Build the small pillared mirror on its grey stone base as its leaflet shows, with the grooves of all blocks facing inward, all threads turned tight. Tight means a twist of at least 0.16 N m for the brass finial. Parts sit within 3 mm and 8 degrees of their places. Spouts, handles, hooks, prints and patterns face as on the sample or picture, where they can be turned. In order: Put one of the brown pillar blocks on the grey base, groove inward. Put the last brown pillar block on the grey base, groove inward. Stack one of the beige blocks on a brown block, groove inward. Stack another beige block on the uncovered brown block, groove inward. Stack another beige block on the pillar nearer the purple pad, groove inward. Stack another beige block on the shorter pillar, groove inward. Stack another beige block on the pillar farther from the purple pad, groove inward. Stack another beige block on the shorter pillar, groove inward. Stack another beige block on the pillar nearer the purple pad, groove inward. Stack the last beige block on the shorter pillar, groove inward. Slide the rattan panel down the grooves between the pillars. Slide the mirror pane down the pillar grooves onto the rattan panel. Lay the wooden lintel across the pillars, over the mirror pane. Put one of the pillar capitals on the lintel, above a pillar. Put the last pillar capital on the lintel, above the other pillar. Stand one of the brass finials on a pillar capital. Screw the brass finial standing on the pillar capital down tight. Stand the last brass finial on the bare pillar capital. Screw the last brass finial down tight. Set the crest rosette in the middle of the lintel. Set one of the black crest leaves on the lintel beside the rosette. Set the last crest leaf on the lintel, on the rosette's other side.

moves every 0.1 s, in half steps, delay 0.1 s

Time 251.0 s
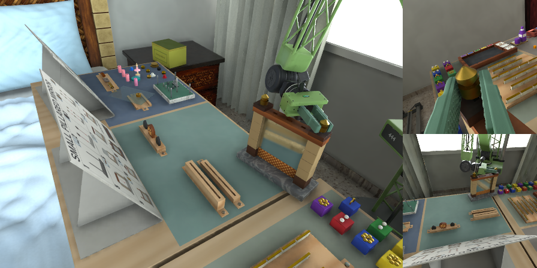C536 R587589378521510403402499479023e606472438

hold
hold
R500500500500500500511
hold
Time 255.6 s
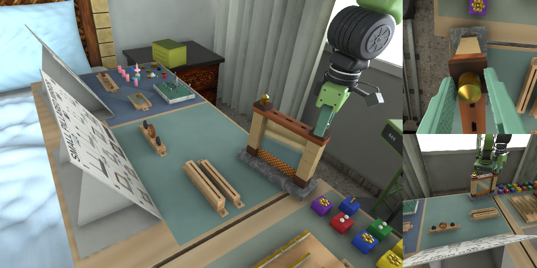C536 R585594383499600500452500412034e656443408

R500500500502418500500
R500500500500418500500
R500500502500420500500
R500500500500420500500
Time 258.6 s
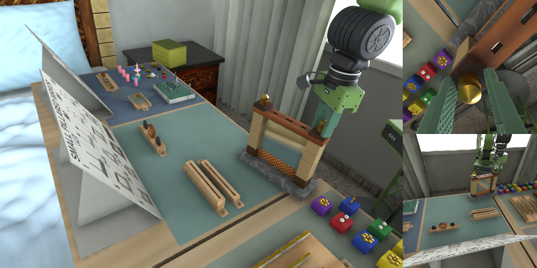C536 R585594383499600500487500599034e656443408

hold
hold
hold
R500500500500500500495
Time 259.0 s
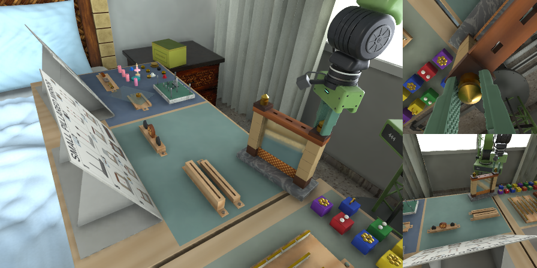C536 R585594383499600500487500599023e656443408

R500500500500508500500
R500500500500524500500
R500502500500544500500
R500502500500564500500
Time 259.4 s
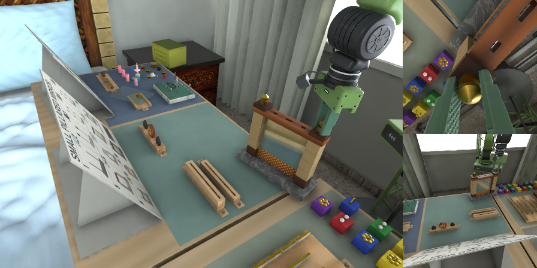C536 R585594383499600500499500600023e656443408

R500502500500576500500
R500500500500582500500
R500500500500582500500
R500500500500580500500
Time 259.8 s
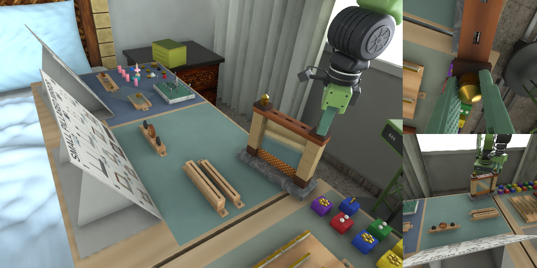C536 R585595383499600500555500584023e656443408

R500500500500580500500
R500500500500582500500
R500500500498582500500
R500500500498580502500
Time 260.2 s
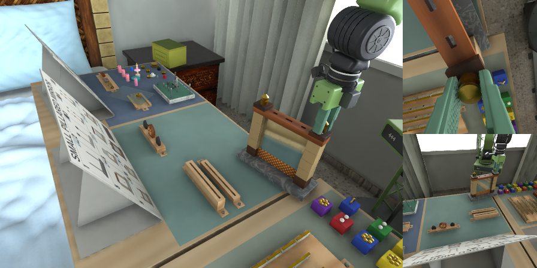C536 R586595383500600501590500544023e656443408

R500500500500580500500
R500500500500582500500
R500500500500582500500
R500500500500580500500
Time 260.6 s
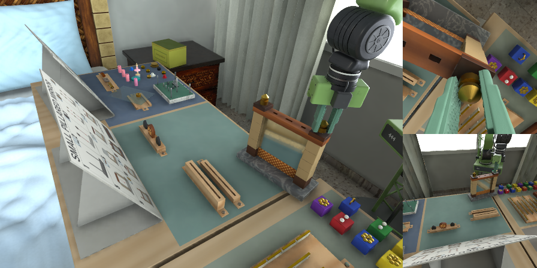C536 R586595383500600500599500483023e656443408

R500500500500580500500
R500500500500582500500
R500500500500582502500
R500500500500580502500
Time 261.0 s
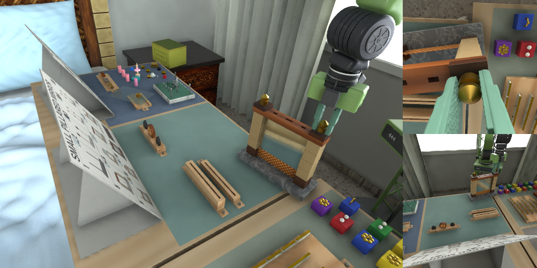C536 R586595383500600500570500429023e656443408

R500500500500580500500
R500500500500582500500
R500500500500582500500
R500500500498580500500
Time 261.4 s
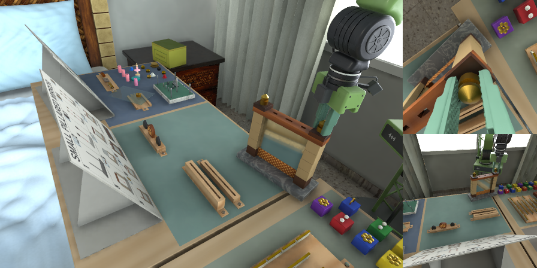C536 R586595383500600501508501400023e656443408

R500500500500580502500
R500500500500582500500
R500500500498582500500
R500500500500582500500
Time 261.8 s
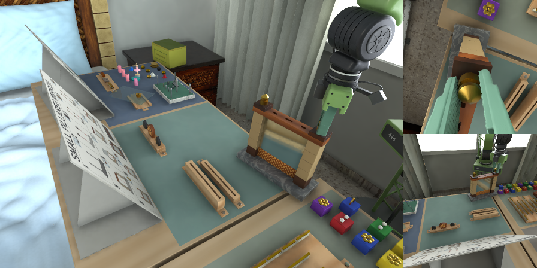C536 R586595383500600500456500410023e656443408

R500500500500580500500
R500500500500580502500
R500500500500582502500
R500500500500582500500
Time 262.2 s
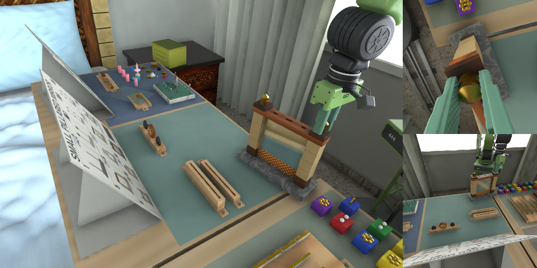C536 R586595383499600501408500460023e656443408

R500500500498580500500
R500500500498580500500
R500500500500582500500
R500500500500582500500
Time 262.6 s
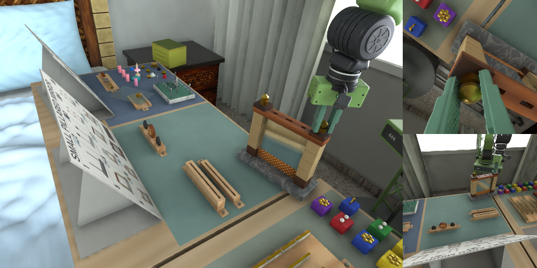C536 R586595383500600500402500521023e656443408

R500500500500580500500
R500500500500580500500
R500500500500572500500
R500500500500554502500
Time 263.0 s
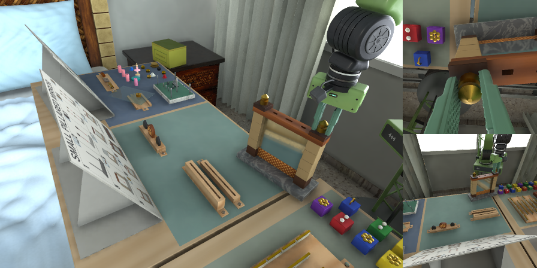C536 R586595383500600500432500573023e656443408

R500500500500532502500
R500500500500512500500
hold
hold
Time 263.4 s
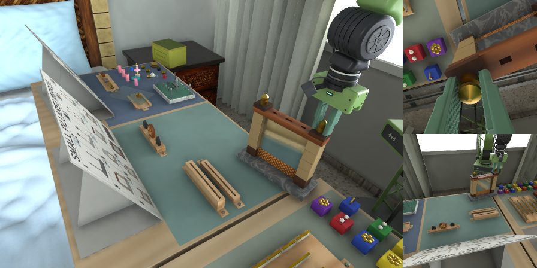C536 R585595383499600500448500585023e656443408

R500500500500500500510
R500500500500500500509
hold
hold
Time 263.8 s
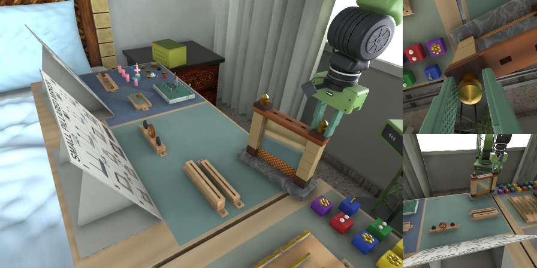C536 R585595383499600500448499585032e656443408

R500498500500492500500
R500498500500478500500
R500498500500456500500
R500498500500434500500
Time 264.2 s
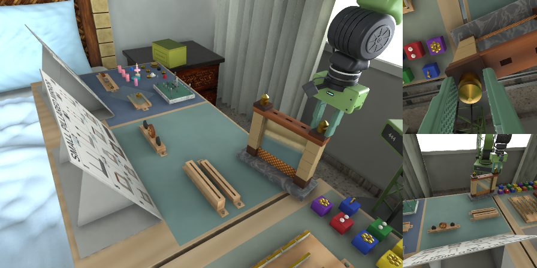C536 R586594383499600500438499578032e656443408

R500498500500424500500
R500500500502420500500
R500500500502418500500
R500500500500418500500
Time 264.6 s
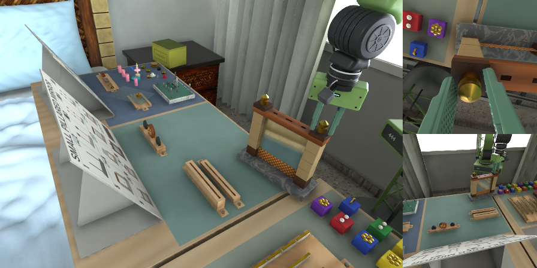C536 R586594383499600501405499531032e656442408

R500500500500420500500
R500500500500420498500
R500500500500420498500
R498500500500420500500
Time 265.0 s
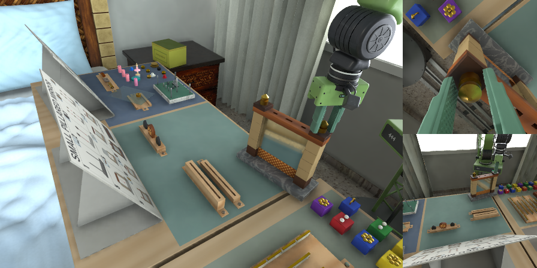C536 R586594383500600500405500470032e656443408

R500500500500418500500
R500500500500418500500
R500500500500420500500
R500500500500420500500
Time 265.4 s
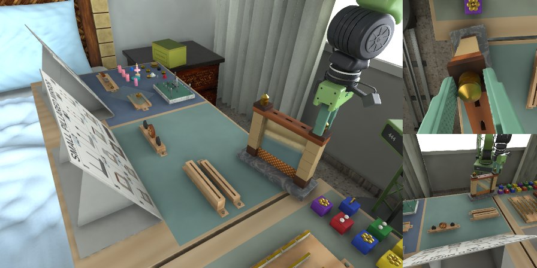C536 R585594383500600500440500420032e656443408

R500500500500418500500
R500500500502418500500
R500500500502420500500
R500500500500420500500
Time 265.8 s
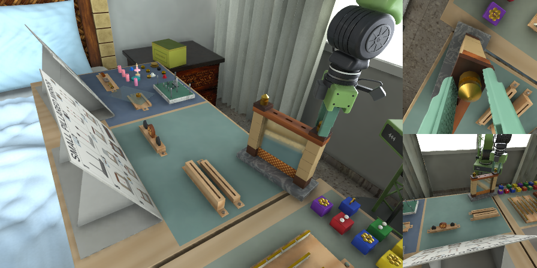C536 R585594383500600501498501400032e656443408

R500500500500418500500
R500500500500418500500
R500500500500420500500
R500500500500420500500
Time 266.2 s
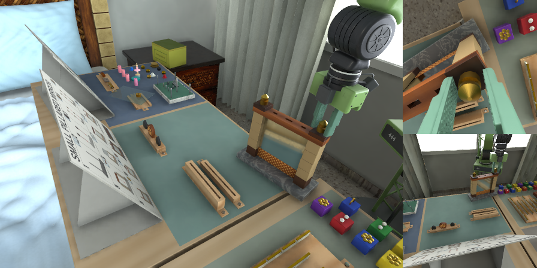C536 R585594383499600500556500417032e656443408

R500500500502420500500
R500500500502418500500
R500500500500418500500
R500500500500420500500
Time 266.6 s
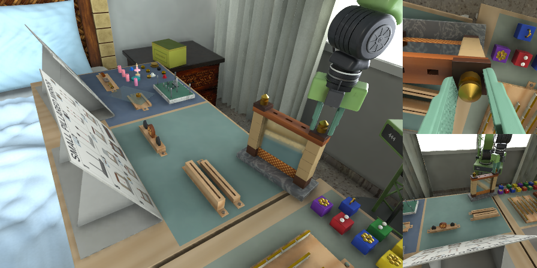C536 R585594383499600500594501466032e656442408

R500500500500420500500
R500500500500418498500
R500500500502418500500
R500500500502420500500
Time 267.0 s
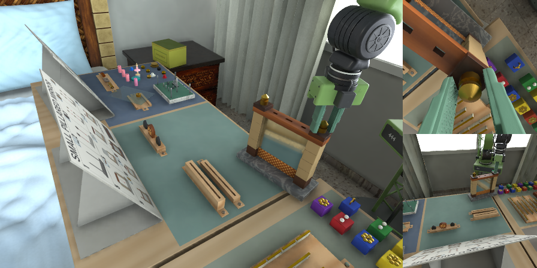C536 R585594384500600500596500527032e656443408

R502500500500420500500
R500500500500420500500
R500500500500418500500
R500500500500418500500
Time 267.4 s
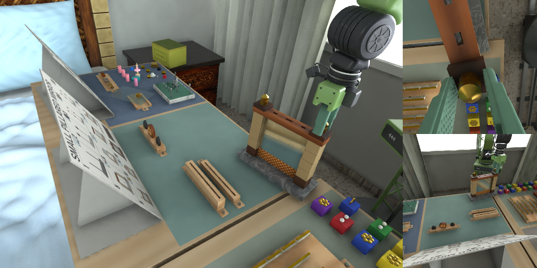C536 R586594383499600500563500577032e656442408

R500500500500420500500
R500500500500420500500
R500500500500430500500
R500500500500448500500
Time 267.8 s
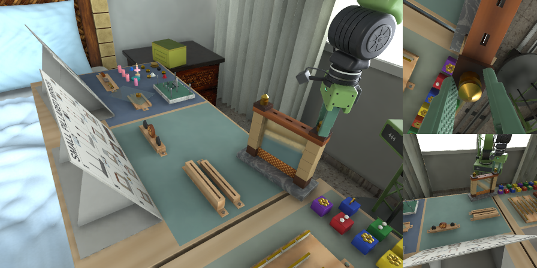C536 R585594383499600500507500600032e656442408

R500500500502468500500
R500500500500486500500
hold
hold
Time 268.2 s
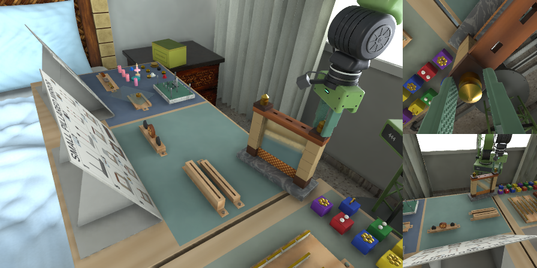C536 R585594383499600500487500599032e656442408

hold
R500500500500500500488
hold
hold
